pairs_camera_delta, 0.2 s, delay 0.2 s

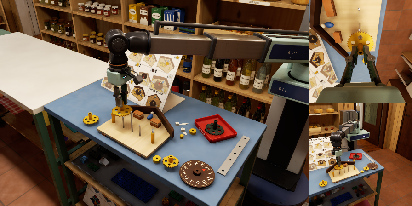R -123 -6 915, 0 85 53, -61 42 -67, 14. Base. Camera 621, 0 -85 -53

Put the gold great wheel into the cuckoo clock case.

position x=+1 y=+17 z=+10 rotation rx=+0.0 ry=-0.1 rz=+0.2 grip=-6 | base forward=+0 left=+0 turn_left=+0.0
